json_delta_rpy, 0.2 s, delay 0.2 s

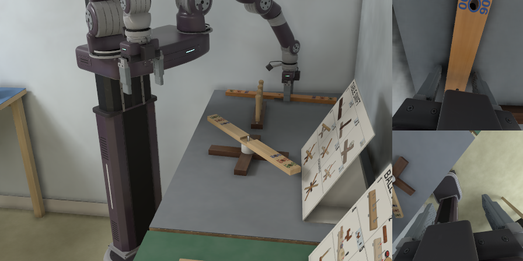R 290 -251 337, 0 0 -100, -10 -99 0, 94. L 172 650 16, 0 0 -100, 42 -91 0, 62. Base. Camera 1244 -1006 739, -65 64 -41, 72 70 -4

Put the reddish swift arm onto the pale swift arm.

{"left": {"rotation": {"roll": 0.2, "pitch": -0.1, "yaw": 0.0}, "grip": 0.01}}
